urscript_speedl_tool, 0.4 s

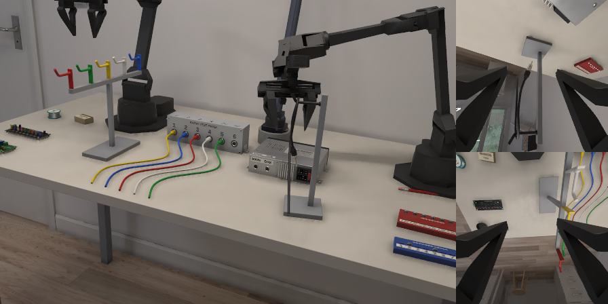R -382 146 1208, 1 100 -1, 92 -1 -39, 66. L 166 309 988, 7 78 -62, 99 1 11, 66. Camera 1268, 2 36 93, 100 -5 0

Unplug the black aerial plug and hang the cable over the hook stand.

halt
